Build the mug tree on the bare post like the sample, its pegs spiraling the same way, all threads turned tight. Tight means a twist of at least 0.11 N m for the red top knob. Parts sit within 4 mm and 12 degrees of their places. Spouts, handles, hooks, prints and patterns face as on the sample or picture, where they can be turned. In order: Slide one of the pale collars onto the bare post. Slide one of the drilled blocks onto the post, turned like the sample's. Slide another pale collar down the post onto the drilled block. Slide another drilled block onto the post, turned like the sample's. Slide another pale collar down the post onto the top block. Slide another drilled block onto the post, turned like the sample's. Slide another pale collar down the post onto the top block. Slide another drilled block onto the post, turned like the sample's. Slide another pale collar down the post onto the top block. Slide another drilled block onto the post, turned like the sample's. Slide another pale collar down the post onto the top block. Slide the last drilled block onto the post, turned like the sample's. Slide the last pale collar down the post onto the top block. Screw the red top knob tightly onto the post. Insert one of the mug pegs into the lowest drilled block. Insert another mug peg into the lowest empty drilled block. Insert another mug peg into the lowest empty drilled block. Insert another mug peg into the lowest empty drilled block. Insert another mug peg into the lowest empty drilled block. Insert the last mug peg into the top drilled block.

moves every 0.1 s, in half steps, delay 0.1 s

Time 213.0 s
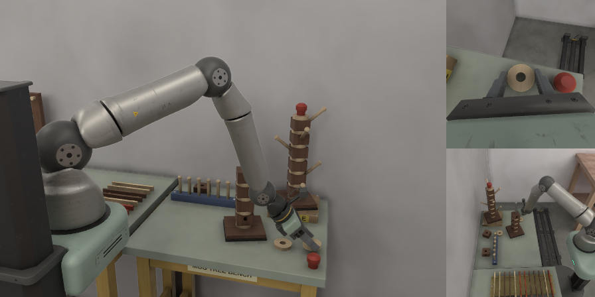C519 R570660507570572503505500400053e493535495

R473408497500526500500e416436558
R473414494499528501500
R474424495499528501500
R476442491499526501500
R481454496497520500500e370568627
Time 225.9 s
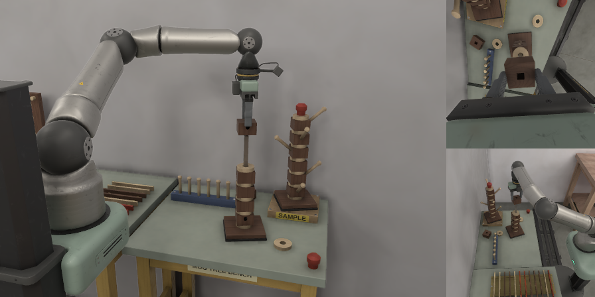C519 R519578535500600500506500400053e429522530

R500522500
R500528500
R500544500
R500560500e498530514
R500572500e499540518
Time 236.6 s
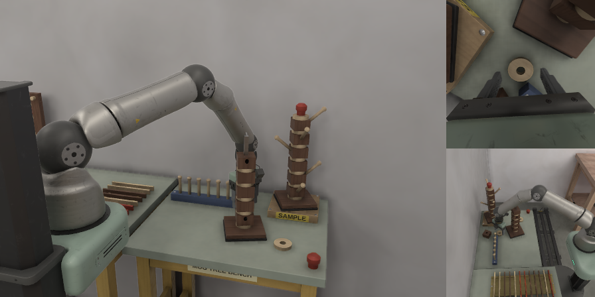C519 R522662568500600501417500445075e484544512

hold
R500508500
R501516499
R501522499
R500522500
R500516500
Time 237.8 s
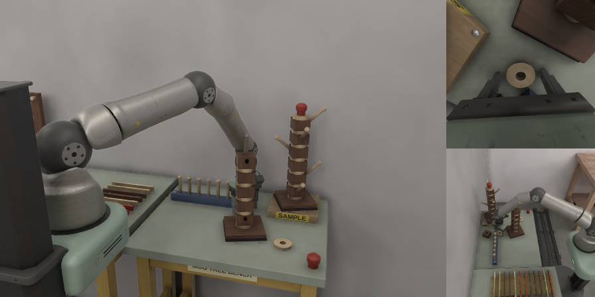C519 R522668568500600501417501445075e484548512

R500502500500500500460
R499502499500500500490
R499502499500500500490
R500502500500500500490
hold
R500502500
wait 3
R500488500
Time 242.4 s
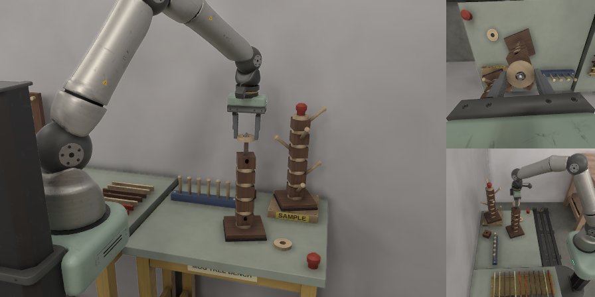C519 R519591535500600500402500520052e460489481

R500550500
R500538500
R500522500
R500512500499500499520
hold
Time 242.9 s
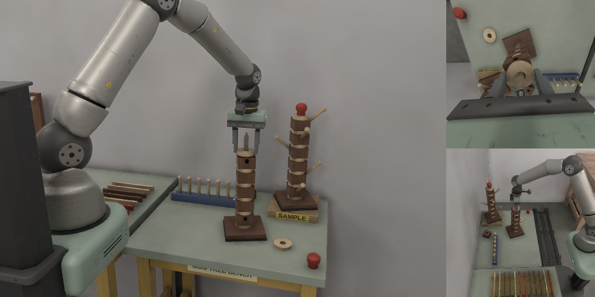C519 R519601535500600500402500520052e463493484

R500502500
hold
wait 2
R501488499
R501476501
R502466510
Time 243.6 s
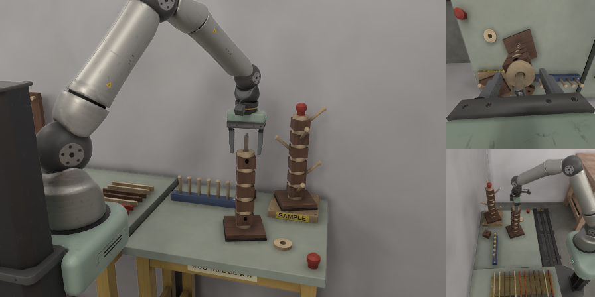C519 R519600535500600500402500520072e463492484

R502468518501504501500
R505490535500508500500
R507518554500510500503
R507542569500512500500
R507556575500514500500
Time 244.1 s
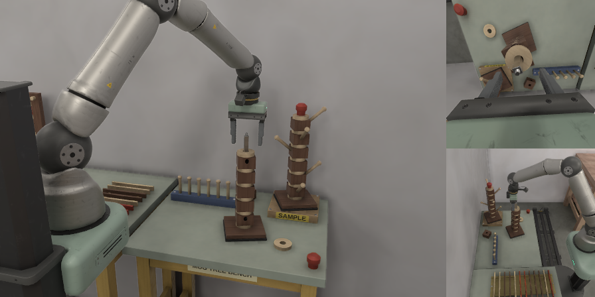C519 R521597543500600500403500525075e464495488

R504564578500514500500
R501568575501512499500
R497570571501512499500
R497572568500512500500
R498576569500512500500
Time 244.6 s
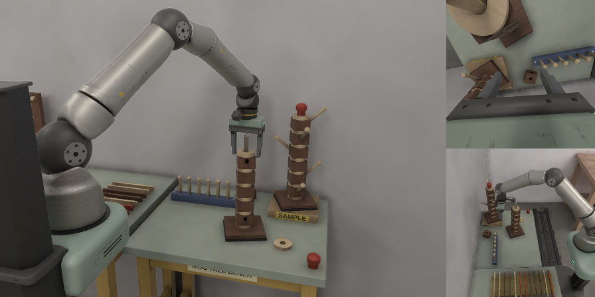C519 R521614563500600500407500537075e469511504

R499574568501512499500
R502574565501514499500
R506574566501518499500
R511574568503522500500
R515574563501524501500
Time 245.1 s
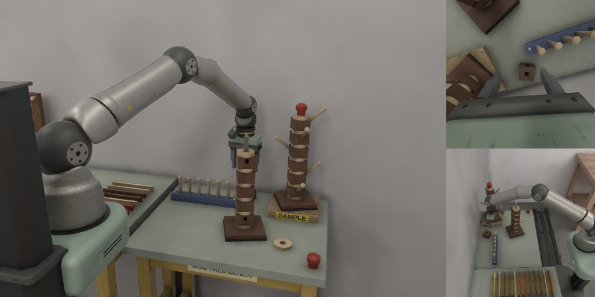C519 R522635582500600500413500550075e472536519

R514574549500520500500
R510570536501514499500
R506552520501508499500
R504532507
R503514503
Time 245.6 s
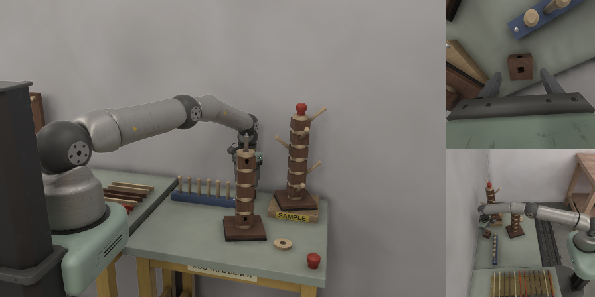C519 R525654594500600500422500563075e473568525

hold
hold
hold
R500508500
R500516500
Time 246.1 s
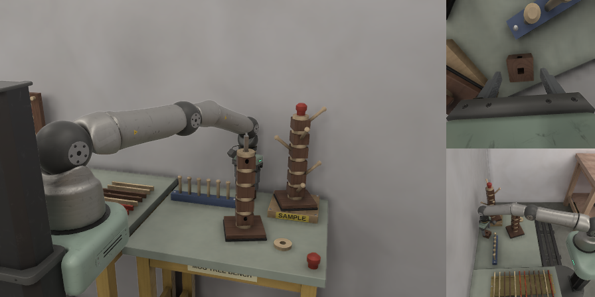C519 R525656595500600500422500563075e473571525

R500522500
R500522500
R500516500
R500510500500500500460
R500504500500500500460
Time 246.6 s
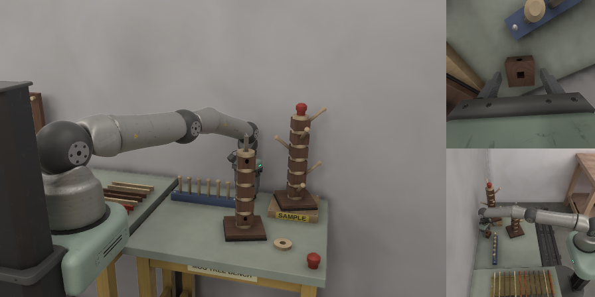C519 R525661595500600500422500563075e473578524

R500502500500500500460
R500502500500500500490
R500502500500500500490
R500502500500500500490
hold
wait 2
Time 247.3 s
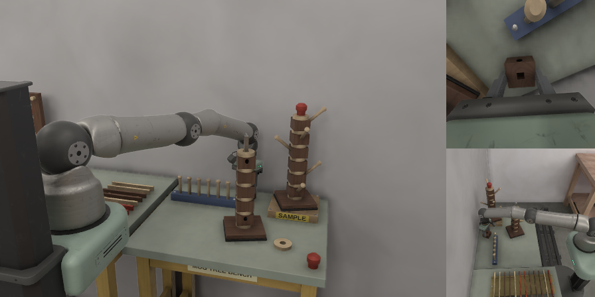C519 R525661595500600500422500563053e473579524

R500490500
R500472500
R500444494501492499500
R497428486500482500500
R495426479500474500500
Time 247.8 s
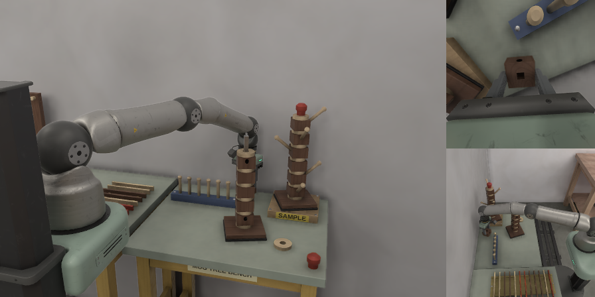C519 R525653594501600500420500559053e473568525

R493436475500466500500
R493440472499464501500
R493446472499464501500
R493450472500464500500
R493448472500464500500
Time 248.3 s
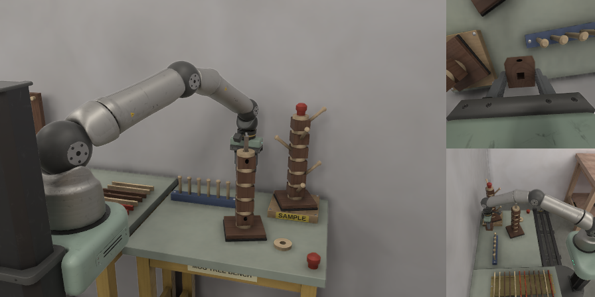C519 R523636586500600500405500530053e473543521

R493448472500464500500
R493450472500464500500
R495448470500464500500
R493448472499464501500
R493450472497464500500
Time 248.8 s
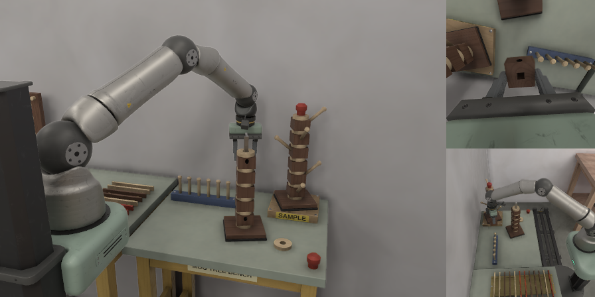C519 R521622578500600501400500495053e473526513

R493450472500464500500
R493448472500462500500
R493448472500464500500
R493450472500464500500
R495450470500464500500
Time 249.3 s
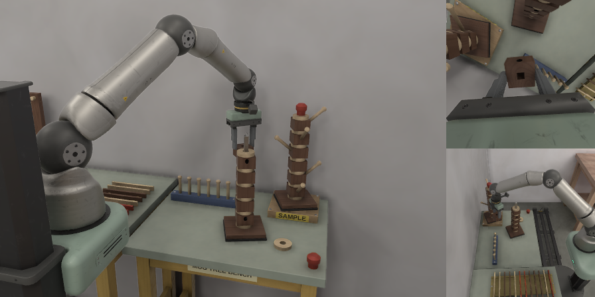C519 R519608571500600501408501461053e471513504

R493450472500464500500
R495450473499464501500
R496450472497464500500
R495452470500464500500
R493452469500464500500
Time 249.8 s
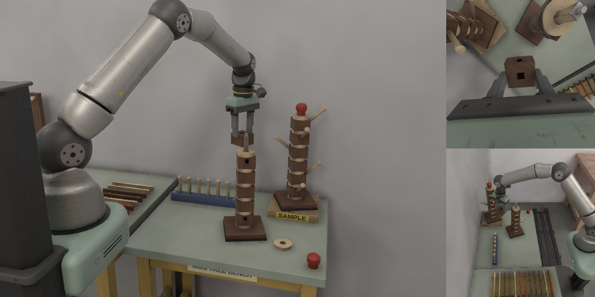C519 R518594563500600500428500431053e470503494

R496452466500464500500
R497454468500464500500
R499456466500464500500
R499460466500464500500
R500464462500464500500
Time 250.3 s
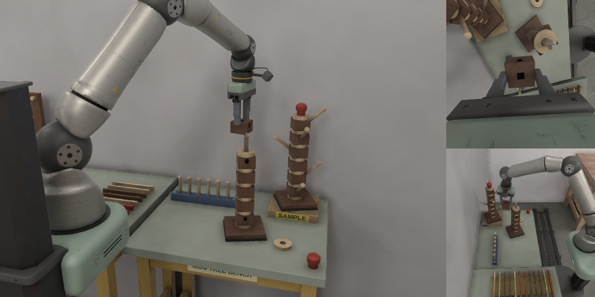C519 R517581553500600500456501410053e466495484

R503466459499464501500e496480461
R506470456499464501500e499482460
R508474453500464500500
R508478453500464500500
R509490459500470500500
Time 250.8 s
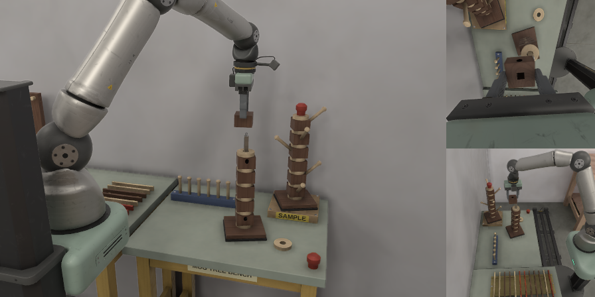C519 R518573541500600500490500401053e464489474

R507502469500476500500
R505512480500486500500
R501518490500494500500
R500514497
hold
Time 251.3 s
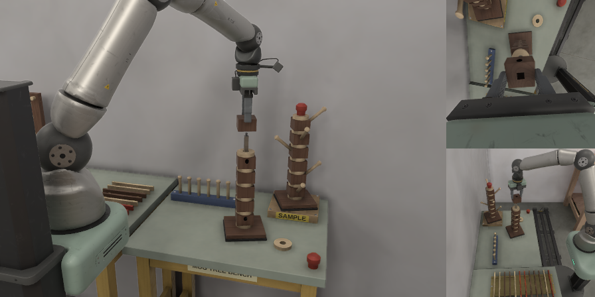C519 R519575535500600500506500400053e464487469

hold
R500500500
R500502500
R500510500
R500520500
R501524501
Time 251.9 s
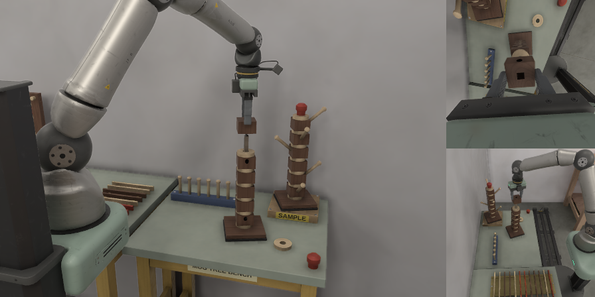C519 R519577535500600501506500400053e464487469

R501524501
R500530500
R499538499
R500546500
R500546500
